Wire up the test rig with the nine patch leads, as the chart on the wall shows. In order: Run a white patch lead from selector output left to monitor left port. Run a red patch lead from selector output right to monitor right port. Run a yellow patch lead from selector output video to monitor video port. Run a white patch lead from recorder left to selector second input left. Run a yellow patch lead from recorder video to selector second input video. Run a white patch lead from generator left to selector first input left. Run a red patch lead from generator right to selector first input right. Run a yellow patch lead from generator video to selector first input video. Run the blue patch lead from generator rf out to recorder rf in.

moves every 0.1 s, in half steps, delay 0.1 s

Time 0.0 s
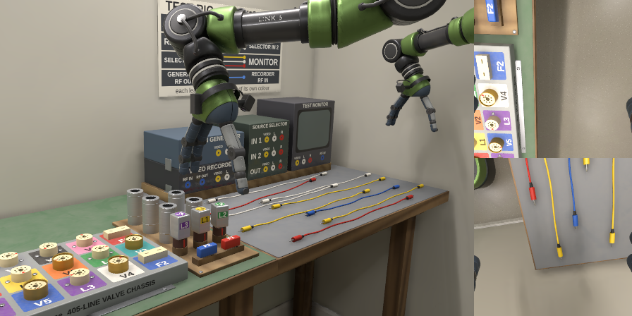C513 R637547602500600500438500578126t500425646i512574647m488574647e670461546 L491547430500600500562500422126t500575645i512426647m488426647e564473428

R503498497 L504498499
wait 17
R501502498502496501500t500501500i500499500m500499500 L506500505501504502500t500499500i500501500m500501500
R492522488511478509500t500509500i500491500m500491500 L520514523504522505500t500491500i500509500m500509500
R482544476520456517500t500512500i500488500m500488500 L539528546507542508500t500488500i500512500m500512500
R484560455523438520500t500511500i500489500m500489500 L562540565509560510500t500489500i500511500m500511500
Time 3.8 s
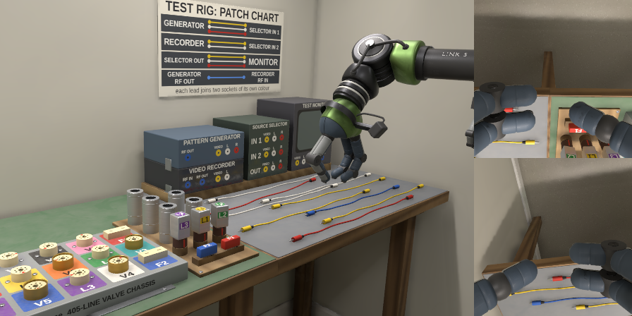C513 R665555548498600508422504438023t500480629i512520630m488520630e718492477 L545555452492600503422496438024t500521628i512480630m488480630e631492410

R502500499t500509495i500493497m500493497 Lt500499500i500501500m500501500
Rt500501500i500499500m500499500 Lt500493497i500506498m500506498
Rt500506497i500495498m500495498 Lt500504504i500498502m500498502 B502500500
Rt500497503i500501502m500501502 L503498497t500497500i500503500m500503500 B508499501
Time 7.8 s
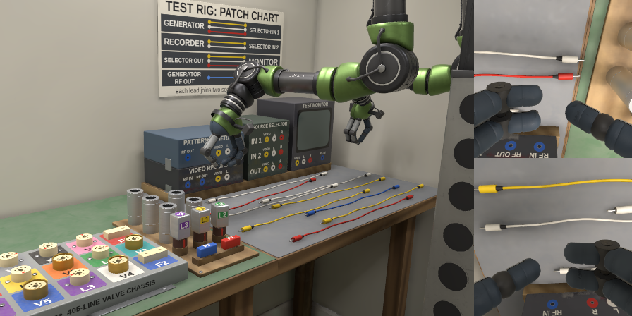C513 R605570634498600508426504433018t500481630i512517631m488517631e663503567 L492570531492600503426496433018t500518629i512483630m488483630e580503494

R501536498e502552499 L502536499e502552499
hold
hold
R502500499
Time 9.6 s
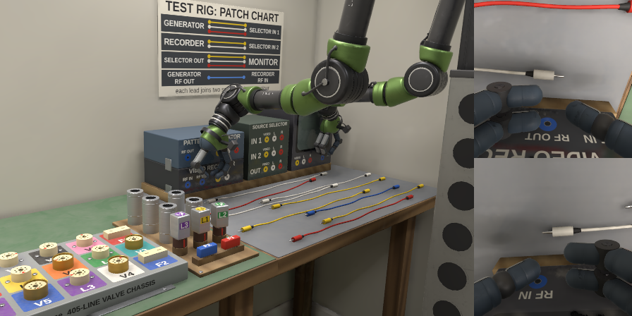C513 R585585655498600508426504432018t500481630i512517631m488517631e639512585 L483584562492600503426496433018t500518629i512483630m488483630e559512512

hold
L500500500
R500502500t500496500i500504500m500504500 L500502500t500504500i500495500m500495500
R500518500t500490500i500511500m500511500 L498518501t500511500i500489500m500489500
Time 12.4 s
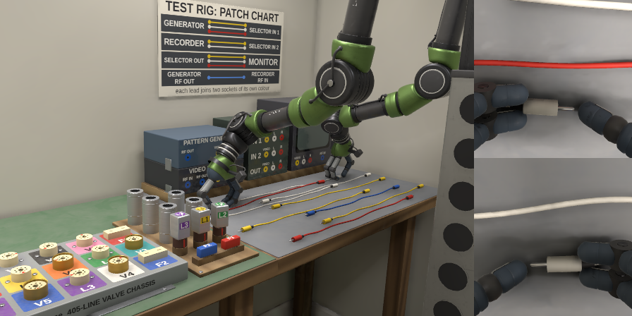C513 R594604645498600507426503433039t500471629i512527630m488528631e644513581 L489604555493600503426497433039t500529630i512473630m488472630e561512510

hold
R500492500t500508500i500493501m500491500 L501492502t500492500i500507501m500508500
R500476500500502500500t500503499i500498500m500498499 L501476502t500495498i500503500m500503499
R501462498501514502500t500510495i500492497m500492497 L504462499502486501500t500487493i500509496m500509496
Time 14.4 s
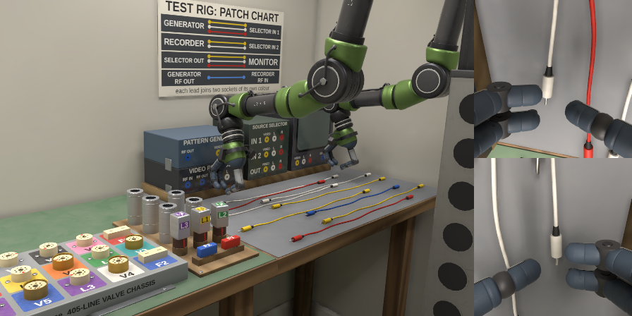C513 R591593641490597521433478571018t500482629i512517631m488517630e644512583 L493593557480598509564520426018t500518630i512483631m488483631e556511512

R502498499501506502500
hold
hold
L501500498
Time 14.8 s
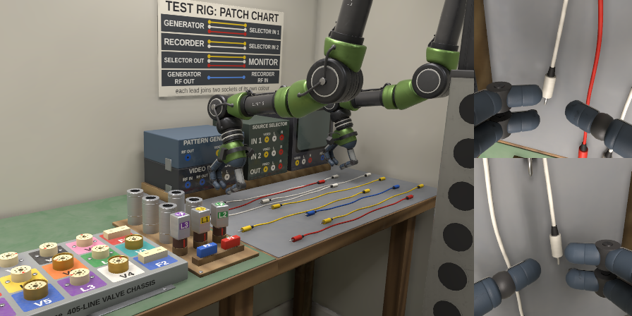C513 R591592641490597522435477573018t500482629i512517631m488517630e644512583 L493593558480598510566520427018t500518630i512483631m488483631e556511512

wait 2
L503500495
R501498498
L501498498
hold
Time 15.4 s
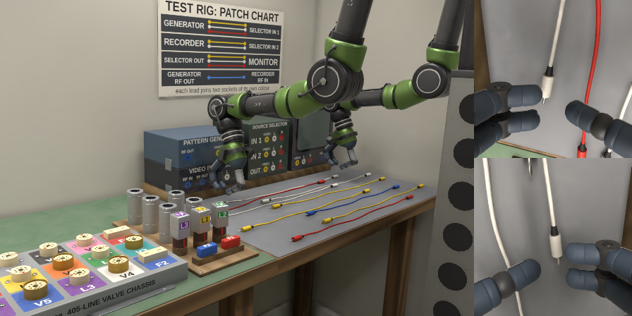C513 R591592641490597522435477572018t500482629i512517631m488517630e644512582 L493593557480598510566520427018t500518630i512483631m488483631e557511512

hold
R502500499
R501504502499500498500 L500504500500502500500
R493526511494498494500 L492524509494510495500
R487548519489496491500 L484546517491518492500
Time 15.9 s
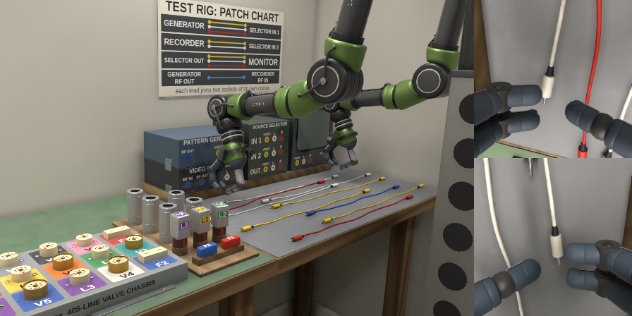C513 R591593641491597521435478573018t500482629i512517631m488517630e644512583 L493593557481598510565520427018t500518630i512483631m488483631e556511512

R486558517489496491500 L486556517491518492500
R493554511 L491552511
R499546502 L499544502
R503538497 L504538499
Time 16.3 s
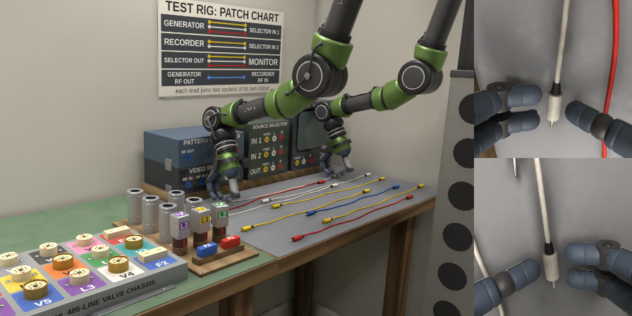C513 R589603644495599516433485572018t500482629i512517631m488517630e636510591 L490603560485599507559514421018t500518630i512483631m488483631e548509519

R503524497 L505526496
hold
Rt500496504 Lt500504504
Rt500494506 Lt500506505
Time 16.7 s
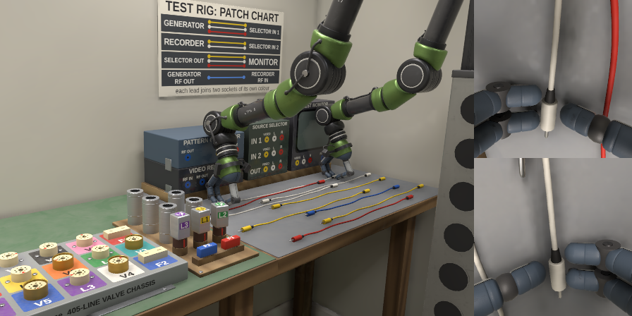C513 R590604643495599516432485572014t500486625i512517630m488517630e635510592 L491604559485599507559515421014t500514625i512483630m488483631e547508520

Rt500493507 Lt500507506
Rt500492508 Lt500508507
Rt500499505i500495500m500495500 Lt500501505i500505500m500505500
Rt500500504 Lt500500504
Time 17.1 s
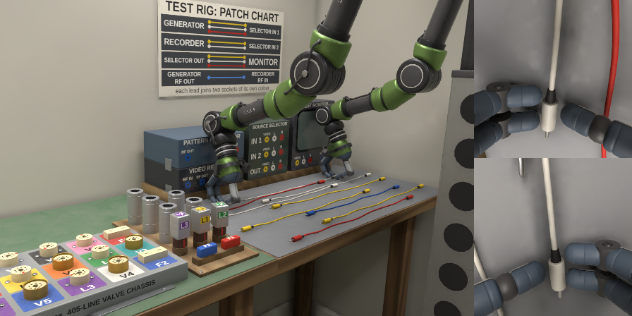C513 R590604643495599515432485572013t500486626i512517630m488516630e635510592 L491604559485599507559514421014t500514626i512483630m488483631e547508520

R497516503t500500504i500495500 L501516504500500500500m500505500
Rt500500504i500495500m500502500 Lt500500504i500505501m500505500
Rt500500504 Lt500500504m500500499
Ri500495500 Lt500504504i500505501m500499500
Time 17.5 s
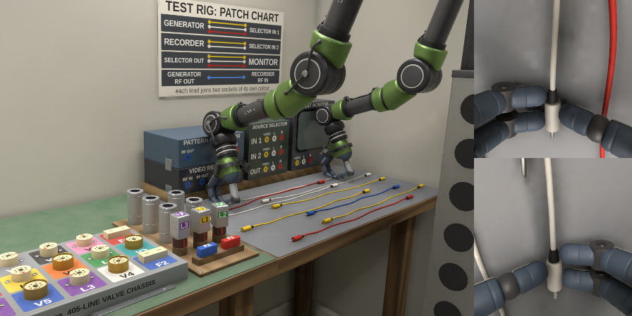C513 R590604643495599515432485572009t500488626i512512630m488515630e635510592 L491604559485599507559514420008t500513626i512487630m488488631e547508520

R495516504502500499500t500495504 L499516504i500505500
Rt500497503i500499500m500498500 Li500505500
R497516503t500503500i500496498m500494498 Lt500504503i500505500
Rt500508497i500493496m500491495 Li500501500m500501499
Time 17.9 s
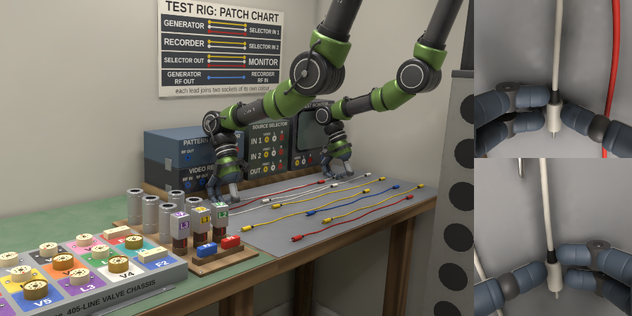C513 R590604643495599516432485572009t500487625i512511630m488515630e635510592 L491604559486599507559514421009t500514626i512489630m488487631e547508520

Rt500509497i500491496m500491495 Lt500499501i500503498m500504498
Lt500494498i500507496m500508496
Lt500490496i500510495m500510495
Lt500492497i500509496m500508496
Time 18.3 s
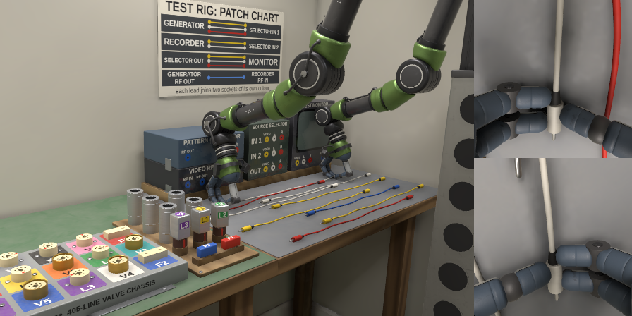C513 R590605644495599516433485572004t500490624i512510628m488512629e635510592 L490605559486599507559514421005t500513624i512491628m488490629e546508520

Lt500493498i500508497
hold
R500504500 L504504499
R501492496 L504490499
R503480495 L506480498
